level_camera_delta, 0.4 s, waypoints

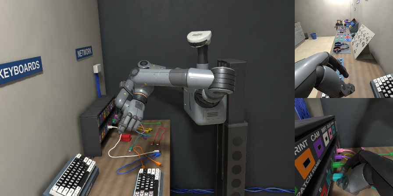R -230 567 1622, -63 75 20, 31 0 95, 0, tips 21 40 123, 25 65 126, 6 44 75, -13 40 67. L -122 383 993, -54 84 -12, -21 0 98, 9, tips 25 -28 124, 25 -64 125, 6 -43 75, -13 -40 67. Base. Camera 674, -1 25 97, 100 5 0

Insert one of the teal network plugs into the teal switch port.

R502500499500500500500t503518493i499484495m500500500r500500500 L499500500500500500499t500500500i500499499m500500500r500500500 B500500500
